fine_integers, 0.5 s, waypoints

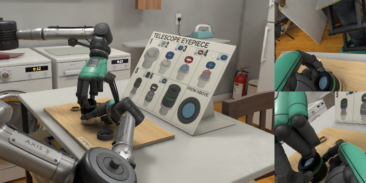R 489 78 42, -46 77 -44, 86 51 0, 25, tips 16 20 124, 15 77 125, 7 45 63, -10 43 56, -22 42 51. L 489 81 85, 1 -1 -100, 78 63 0, 41, tips 16 -18 124, 24 -74 125, 7 -74 125, -10 -43 56, -22 -42 51. Camera 44 -739 398, 59 76 -29, 80 -60 3
48900,7788,4155,-10392,-18131,-6439,2548,1558,2043,12426,1526,7689,12533,668,4494,6300,-1012,4307,5576,-2179,4160,5098,48883,8059,8487,13499,28208,-90,4131,1568,-1762,12416,2436,-7377,12542,652,-7408,12525,-976,-4318,5563,-2198,-4153,5087

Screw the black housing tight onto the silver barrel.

48913,7748,4175,-10391,-18138,-6439,1020,1616,3752,12041,1694,5950,12225,670,4503,6302,-1025,4337,5551,-2141,4157,5101,48681,8140,8417,23863,20301,-64,2637,1717,-4049,11909,2273,-6189,12317,641,-6318,12226,-990,-4256,5574,-2165,-4153,5086
